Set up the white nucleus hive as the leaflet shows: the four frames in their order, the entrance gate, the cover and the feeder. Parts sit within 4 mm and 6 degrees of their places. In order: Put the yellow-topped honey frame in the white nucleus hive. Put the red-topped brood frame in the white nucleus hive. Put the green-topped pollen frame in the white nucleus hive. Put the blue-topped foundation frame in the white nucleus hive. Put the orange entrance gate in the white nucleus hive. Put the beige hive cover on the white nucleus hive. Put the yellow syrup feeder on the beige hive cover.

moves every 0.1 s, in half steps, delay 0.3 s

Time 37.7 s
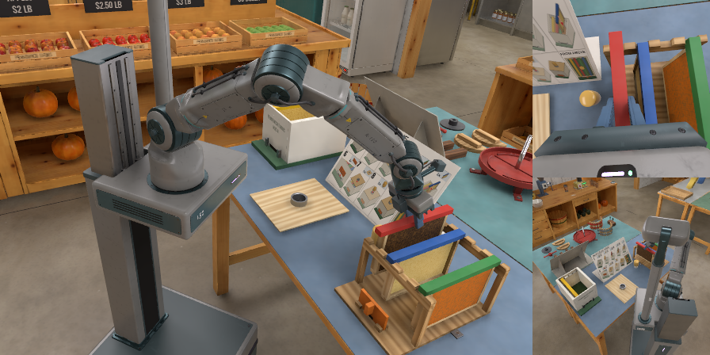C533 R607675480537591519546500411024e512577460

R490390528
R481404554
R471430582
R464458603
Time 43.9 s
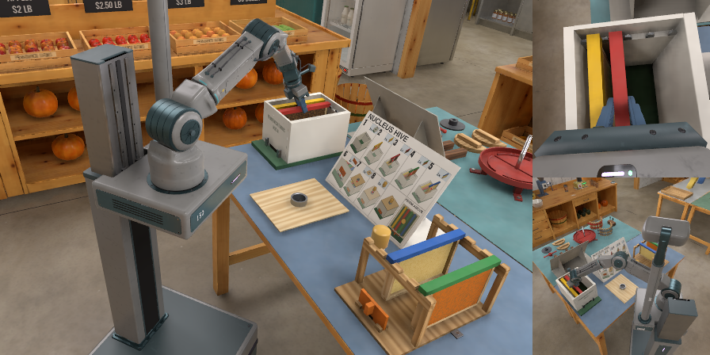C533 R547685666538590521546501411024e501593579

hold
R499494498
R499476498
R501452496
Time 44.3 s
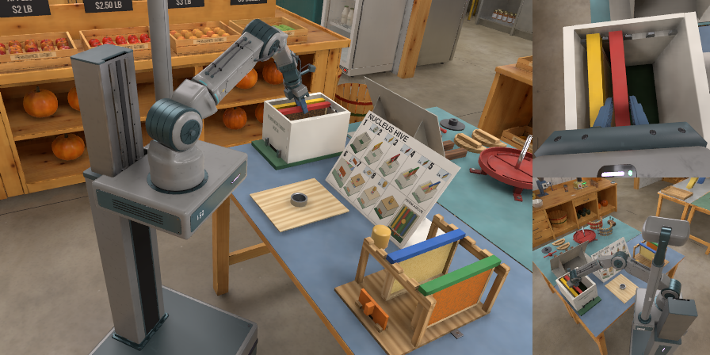C533 R547686666538590521546501411030e501594579

R506430479
R514424458
R527448425e517434438
R535478402e523438430
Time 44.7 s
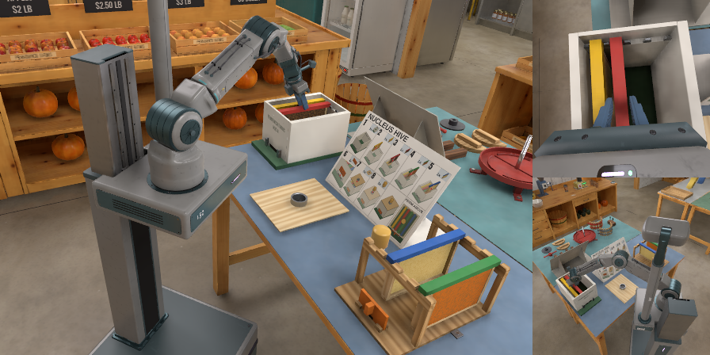C533 R547680665538590521546501411030e501591578

R541498387e522444428
R539500388e516448430
R539500388e514454431
R539500388
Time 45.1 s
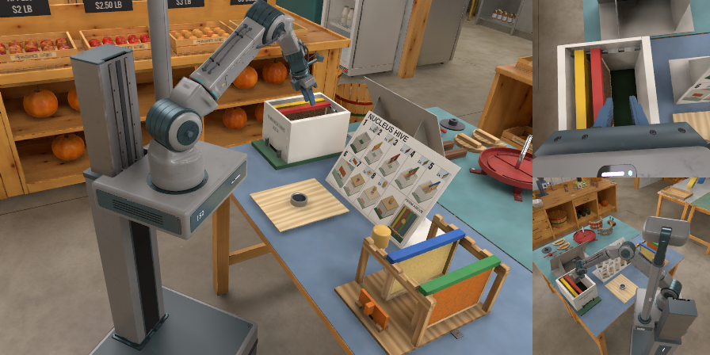C533 R553671650538590521546501411030e503578567

R539502388
R539502388
R539500388
R539500388
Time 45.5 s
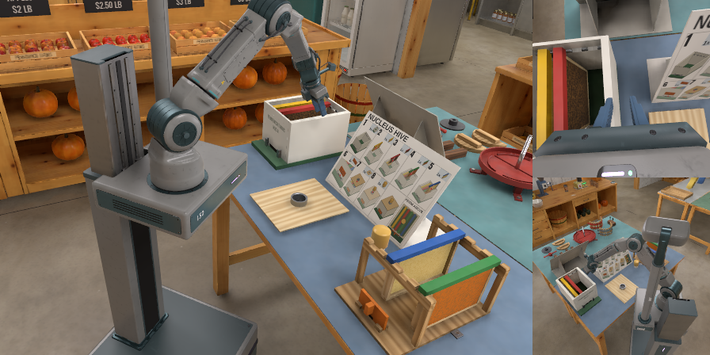C533 R561671627538590521546501411030e506568553

R539502388
R539502388
R541502387
R541500387
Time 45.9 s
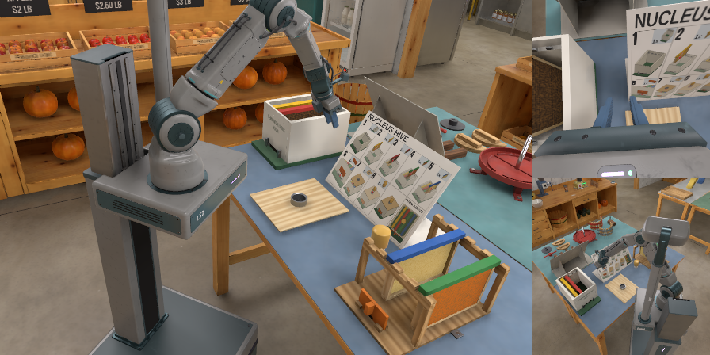C533 R569672604538590521546501411030e508562539

R538502386
R537502388
R539502388
R539500388e514508410
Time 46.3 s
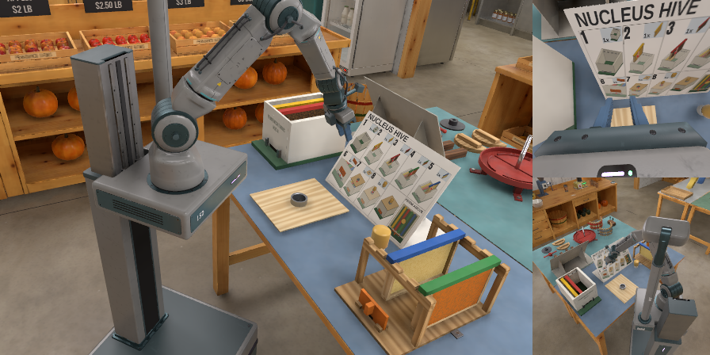C533 R577672582538590521546501411030e510559525

R538502386
R538502386
R539502388
R539502388
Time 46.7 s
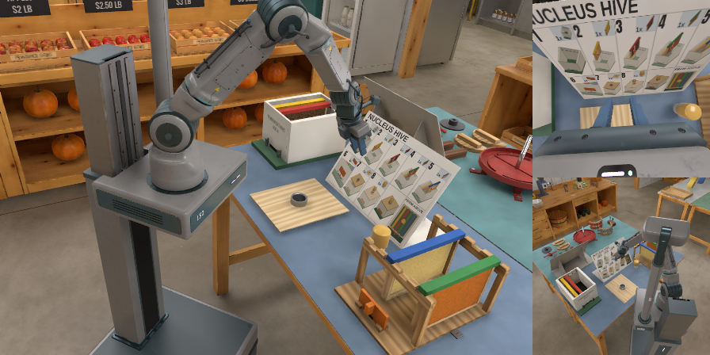C533 R585672559538590520546501411030e512559509

R539502388
R541500387
R539500388
R539502388
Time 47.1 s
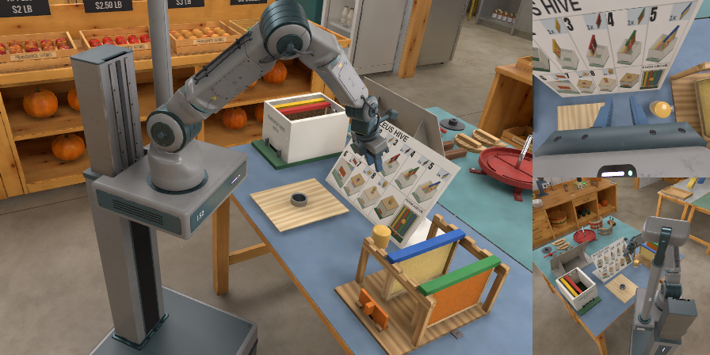C533 R593673536538590520546501411030e514563491

R539502388
R539502388e494546420
R539502388
R539502388
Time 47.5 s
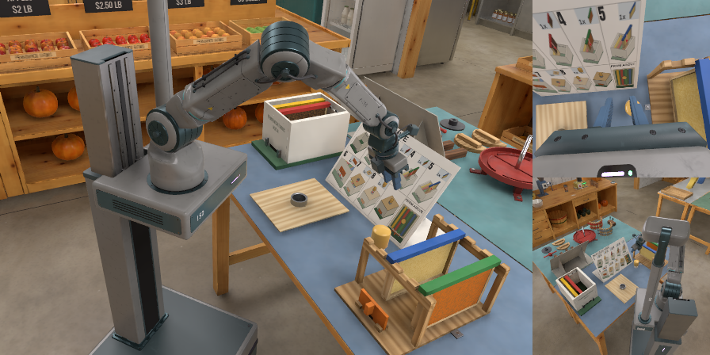C533 R601673514537591520546501411030e513569473

R539502388
R537502388
R537502388
R539502388
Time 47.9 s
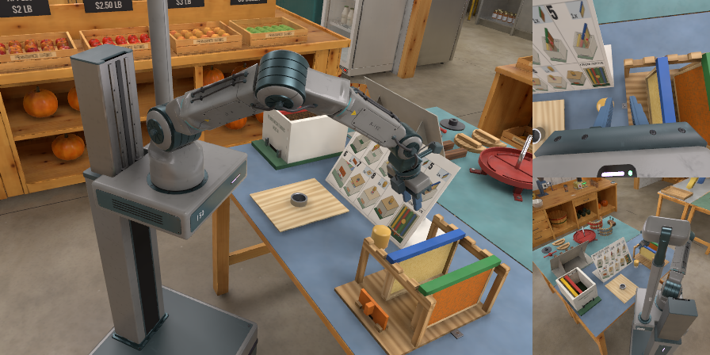C533 R610673491537591520546500411030e512579459

R539502388
R539502388
R536502393
R535502402
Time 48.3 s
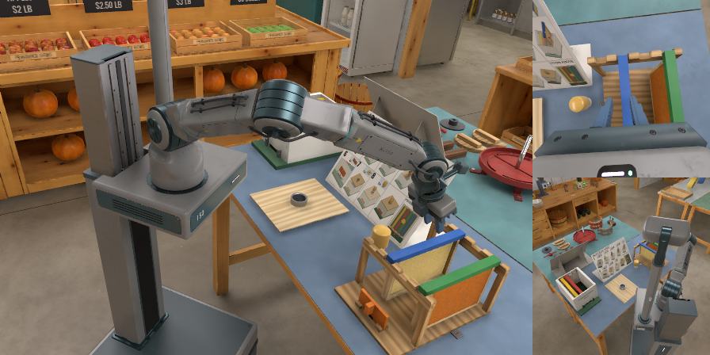C533 R618674468537591520546500411030e513590450

R527502425
R518500449
R509500474
R506498492
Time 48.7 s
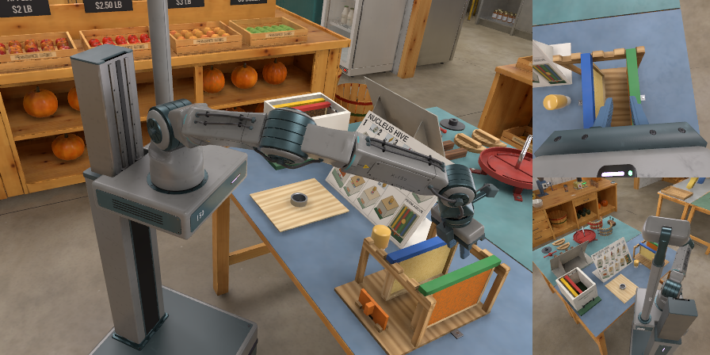C533 R625674447537591520546501411030e516602447

hold
hold
hold
R499500498500498500500
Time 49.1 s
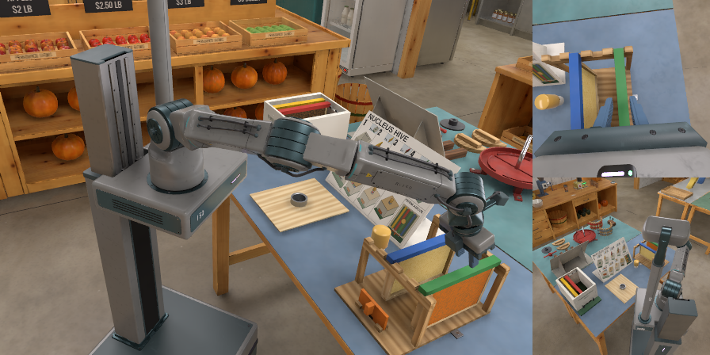C533 R627674443537591520546500411030e519608448

hold
R499500498500500500500
hold
hold
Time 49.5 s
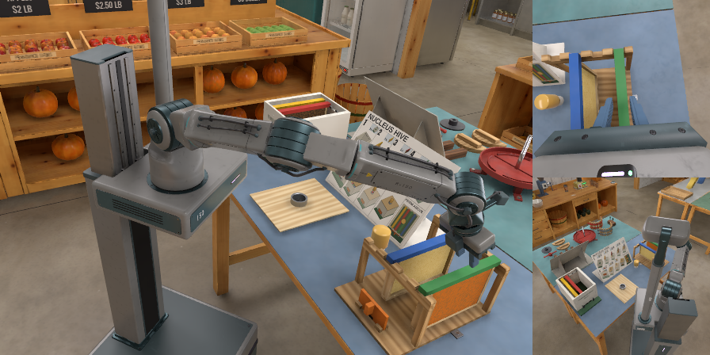C533 R627674442537591520547500412030e519608448

hold
R500520500500500500512
R500540500e498526492
R500554500
R499552498
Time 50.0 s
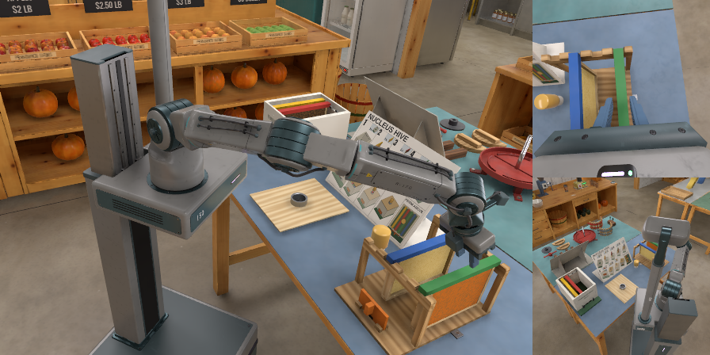C533 R627674442537591520546500411030e519608448

R499544498
R498536501
R500520500
hold
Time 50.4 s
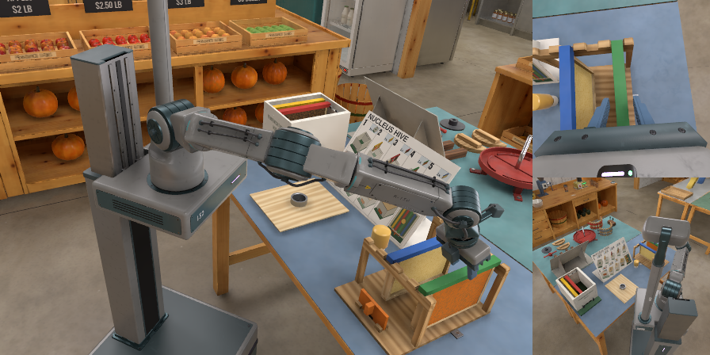C533 R627683442537591520547500411042e520613447

R500500500
hold
hold
R500500500500502500460
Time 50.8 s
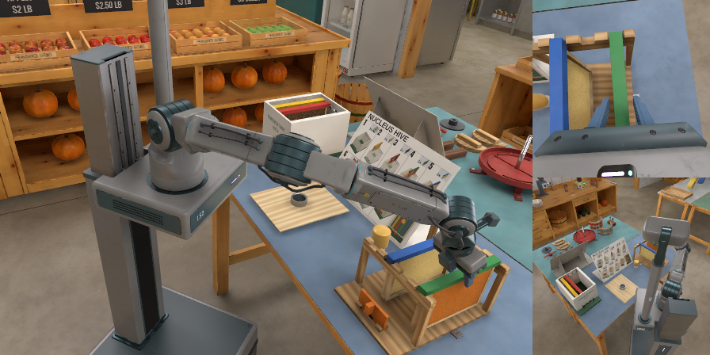C533 R627688442537591520547500411042e520616446

R500500500500502500460
R500500500500500500466
hold
R500488500
R500468500
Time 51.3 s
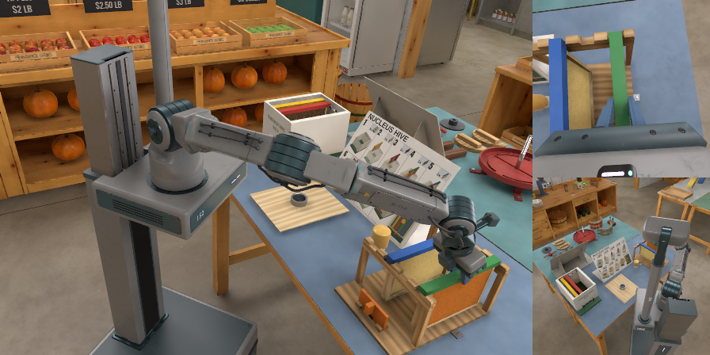C533 R627688442537591519546500411024e520615446

R500436500
R500410500
R498394499
R500384500
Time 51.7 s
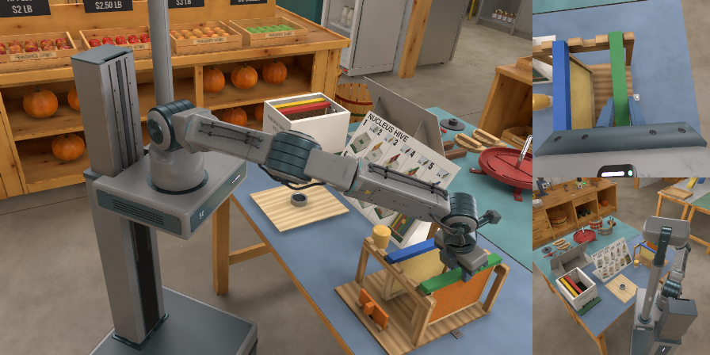C533 R627685442537591520546500411024e520614447

R499380502
R497380511
R490390528e480446510
R480402552e470434505
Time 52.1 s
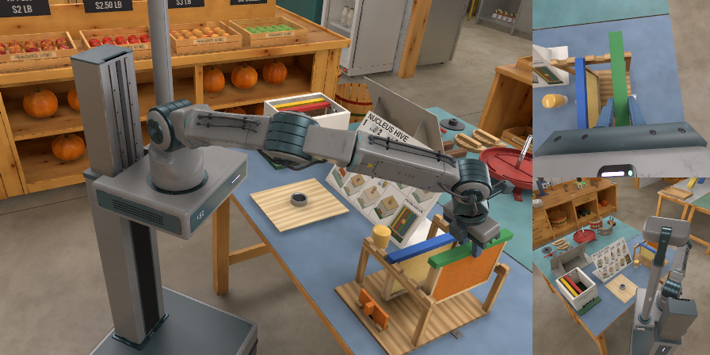C533 R627663442537591519546500411024e519605448

R469428576
R463454597
R457478607
R456490610
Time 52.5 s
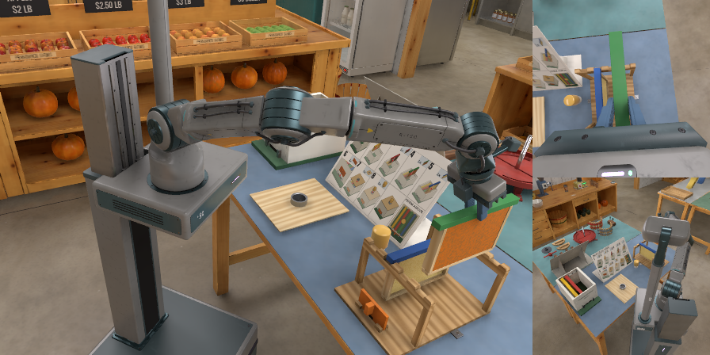C533 R624643449537591519546500411024e516593451

R456494610
R456496610
R455496608
R455496608e479454534
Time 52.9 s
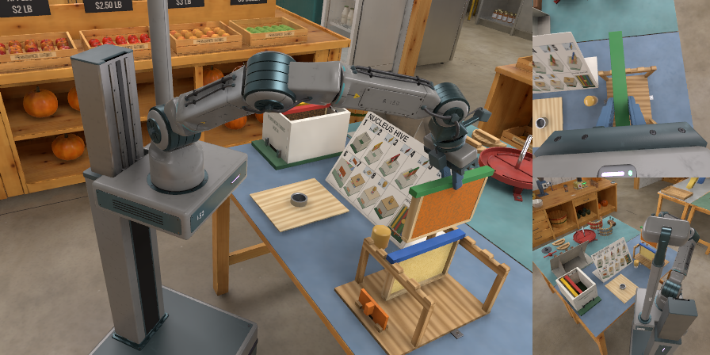C533 R616639471538591519546500411024e507578453

R456496610e484458536
R458496609
R458496609
R456496610
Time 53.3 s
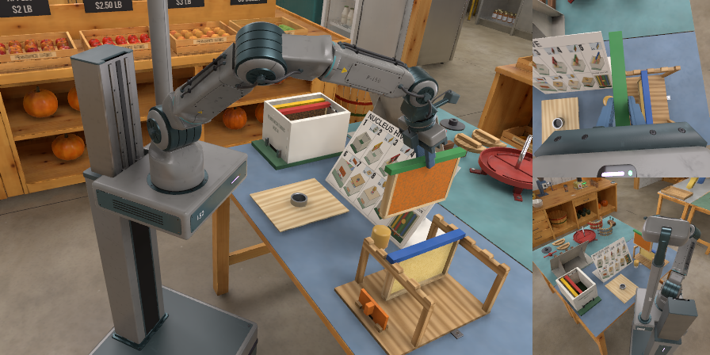C533 R607638493538591519546500411024e501567460

R456496610
R456496610
R456496610
R456496610
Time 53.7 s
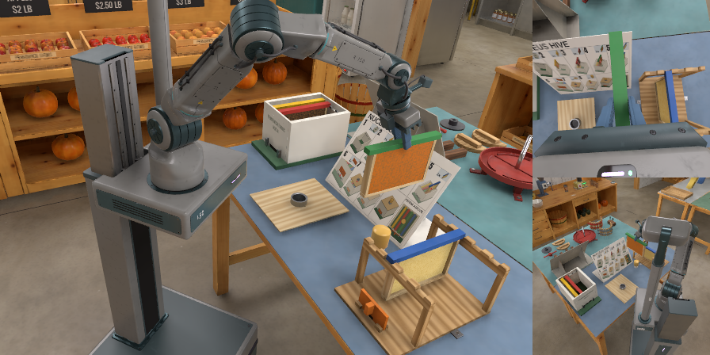C533 R598638515538591520546500411024e499558469

R455498608e498482555
R458496609
R456496610
R456496610
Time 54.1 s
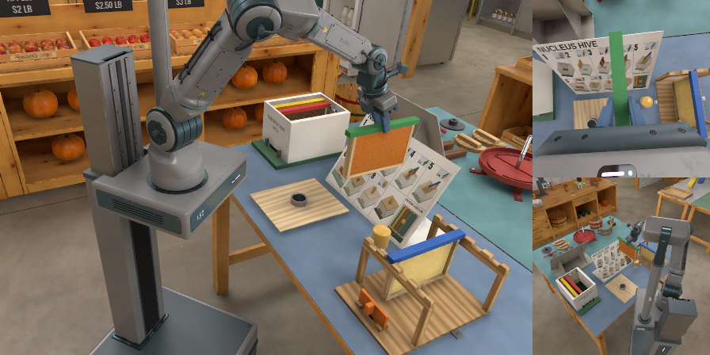C533 R589638537538591520546500411024e497552482

R456498610
R458496609
R458496609
R456496610
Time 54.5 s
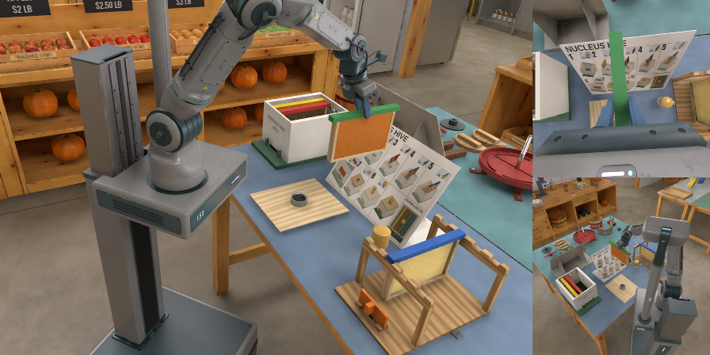C533 R580638559538591520546500411024e497549494

R458496609
R458498609e517512557
R460498610e522518558
R463500612e522520564
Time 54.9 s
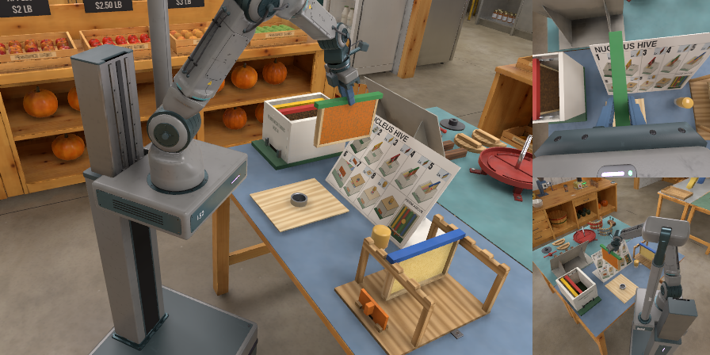C533 R572638581538591520546500411024e497548507

R465500611
R465500613
R469500612
R470500614
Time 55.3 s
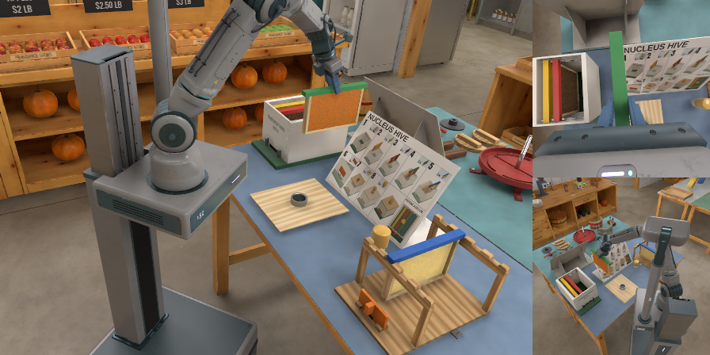C533 R564638604537591520546500411024e501551519

R472502613
R474502614
R479502611
R483504608
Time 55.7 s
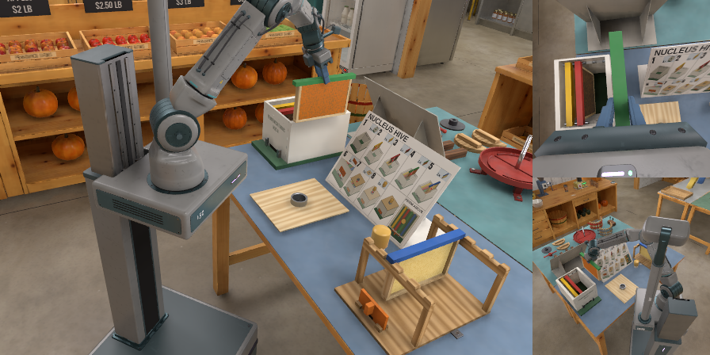C533 R557638627537591520546501411024e504557535

R486504590
R489502566
R495498537
R498496515
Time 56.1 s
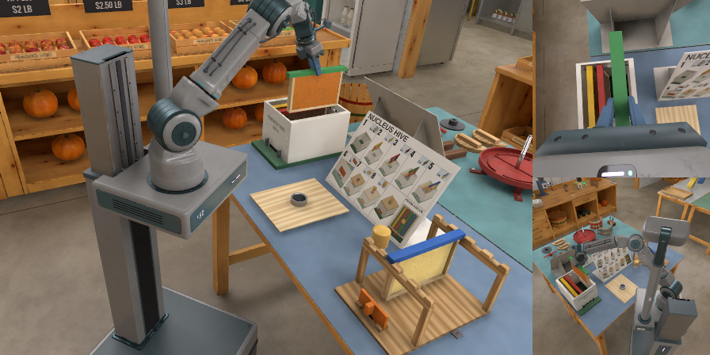C533 R553640649537591520546501411024e506568552

hold
R500498500501500502500
hold
R500498500500500500500
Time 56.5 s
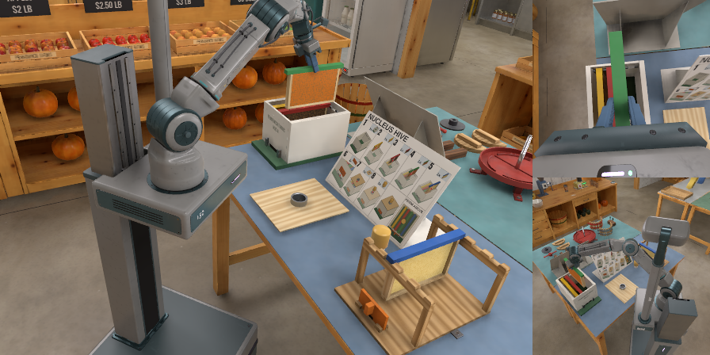C533 R552640656538590520546501411024e505574561

hold
R498496499
hold
hold
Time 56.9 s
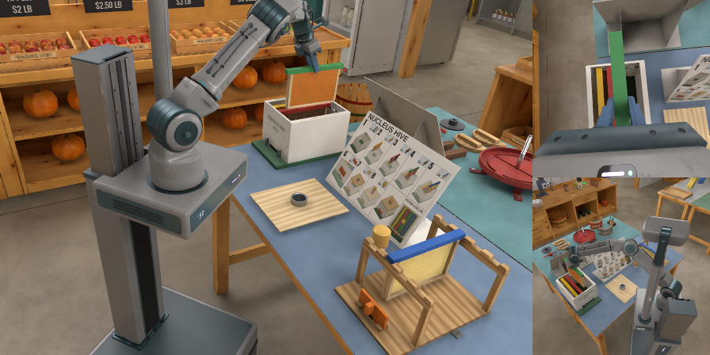C533 R552640656537591520546501411024e505574561

R496520499e508508500
R496546499499498498500
R498580499
R498596501
R498610499
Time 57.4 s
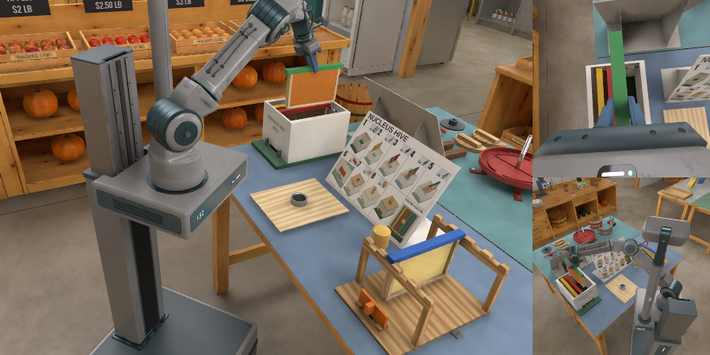C533 R552641656537591520546501411024e505575561

R498608501
R499596498
R501578496500502500500e513534515
R501554496
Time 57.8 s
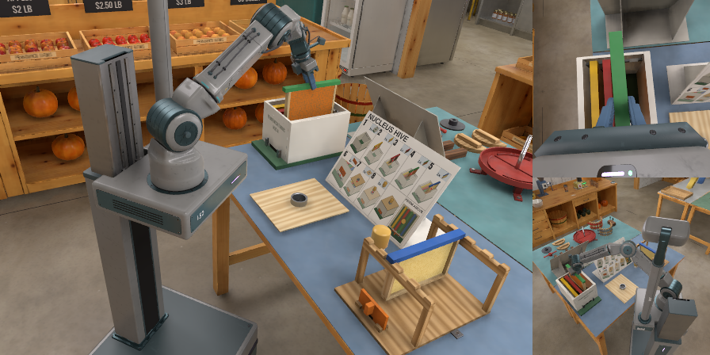C533 R552660657538590521547501412024e508580563

R499538498
R498528501
R498526499
R499526498
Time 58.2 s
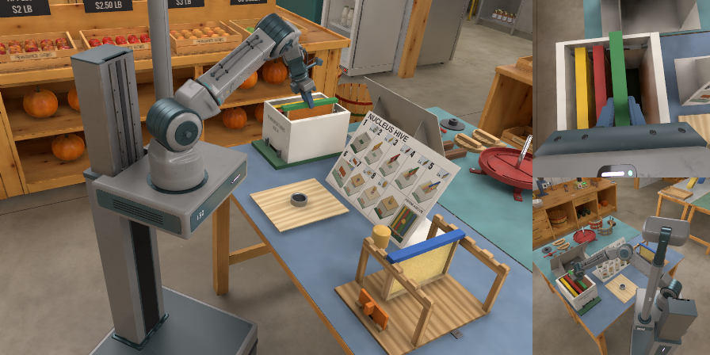C533 R552677656538590520546500411024e510587567

R499524498
R500514500
hold
hold
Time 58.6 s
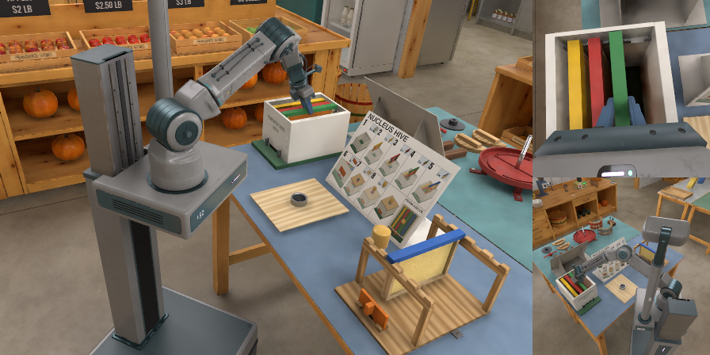C533 R552683656538590520546501411024e511590568

R499498498
hold
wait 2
R500500500500500500510
R500500500500500500506
